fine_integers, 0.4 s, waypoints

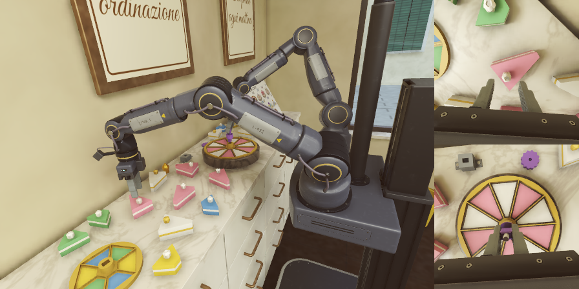R 516 -134 146, 34 0 -94, 0 -100 0, 17. L 622 384 96, 0 0 -100, 52 -85 0, 42. Base. Camera 34 826 516, 46 -80 -38, -88 -47 -8
51622,-13376,14550,30934,75,5422,1710,62172,38436,9648,30247,8475,22,4187,0,0,0

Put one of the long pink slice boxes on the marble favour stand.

51593,-13328,12354,30918,74,5541,0,62272,38463,6472,30243,8473,7,4187,4,-3,0
